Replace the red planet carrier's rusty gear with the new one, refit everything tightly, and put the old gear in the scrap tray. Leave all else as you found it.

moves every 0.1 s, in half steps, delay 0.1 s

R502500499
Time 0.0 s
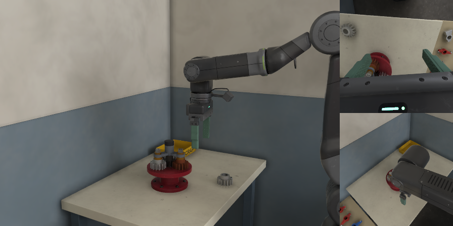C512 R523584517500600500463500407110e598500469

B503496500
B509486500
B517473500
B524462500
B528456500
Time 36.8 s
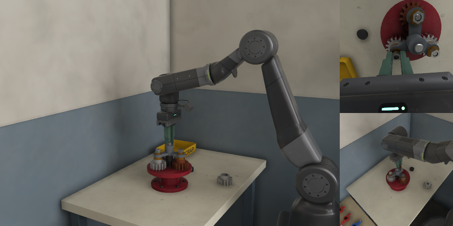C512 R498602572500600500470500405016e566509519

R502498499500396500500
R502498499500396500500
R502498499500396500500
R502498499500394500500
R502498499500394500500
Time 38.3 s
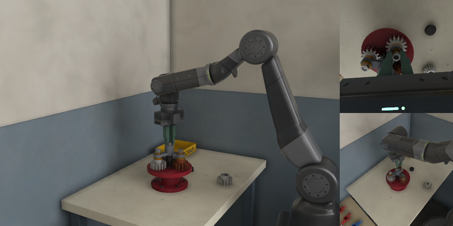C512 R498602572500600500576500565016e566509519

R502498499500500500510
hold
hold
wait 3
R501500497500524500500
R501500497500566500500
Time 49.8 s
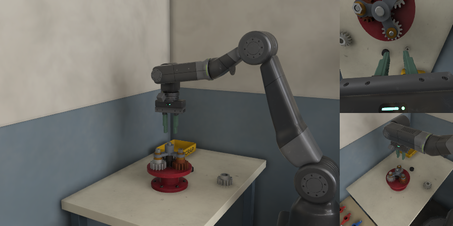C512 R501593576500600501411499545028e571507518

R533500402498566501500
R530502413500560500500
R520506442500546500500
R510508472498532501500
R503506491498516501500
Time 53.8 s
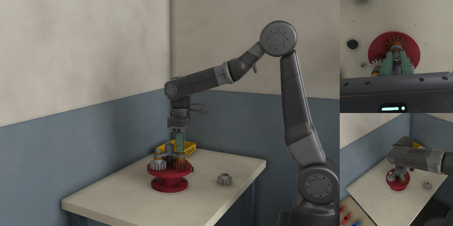C512 R508603554500600500490500401016e578503510

R502500499500400500500
R502500499500400500500
R502500499500400500500
R502500499500400500500
R502500499500400500500
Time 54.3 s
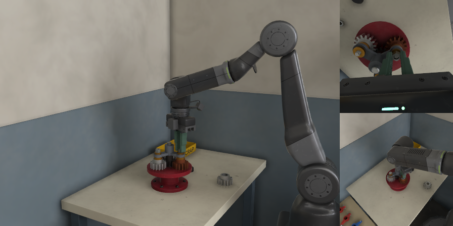C512 R508603554500600500576500435016e578503510

R502500499500402500500
R502500499500402500500
R502500499500400500500
R502500499500400500500
R502500499500400500500
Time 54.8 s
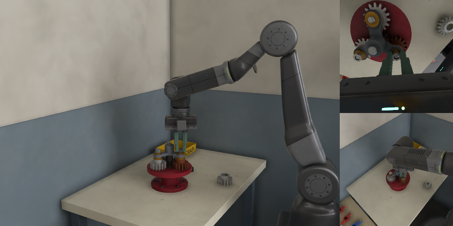C512 R508603554500600500594500533016e578503509

R502500499500408500500
R502500499500442500500
hold
hold
hold
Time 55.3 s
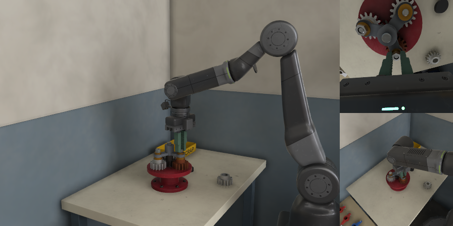C512 R508603554500600500570500571016e578503509

R502500499500500500510
hold
hold
hold
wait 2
R500498500500524500500
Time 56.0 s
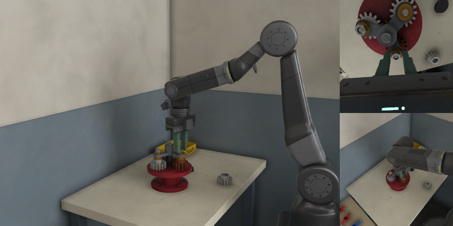C512 R508603554500600500570500571026e578503509

R500498500500566500500
R502498499500596500500
R502498499500604500500
R501498497500604500500
R501500497500604500500
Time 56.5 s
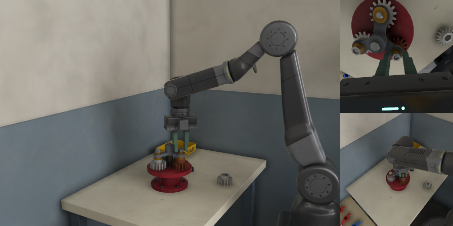C512 R508603554500600500600500495026e578503510

R502500499500606500500
R502498499500606500500
R502498499500604500500
R502498499500604500500
R502500499500604500500
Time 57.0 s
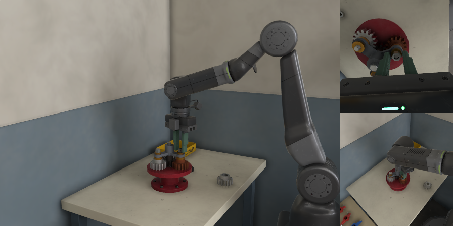C512 R508603554500600500558500418026e578503510

R502500499500604500500
R502498499500604500500
R502498499500606500500
R500498500500606500500
R500500500500604500500
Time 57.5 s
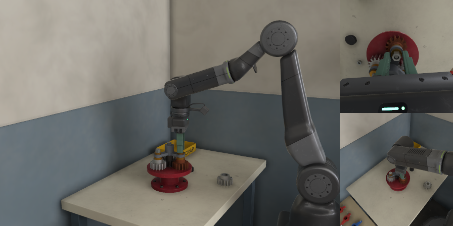C512 R508603554500600500461500408026e578503510

R502500499500604500500
R501498497500604500500
R501498497500604500500
R502500499500604500500
R502500499500606500500
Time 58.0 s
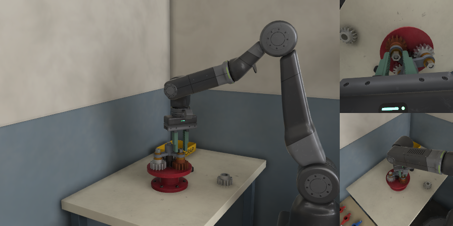C512 R508603554500600500402500483026e578503510

R502498499500606500500
R502498499500604500500
R502498499500604500500
R502498499500604500500
R502500499502604499500
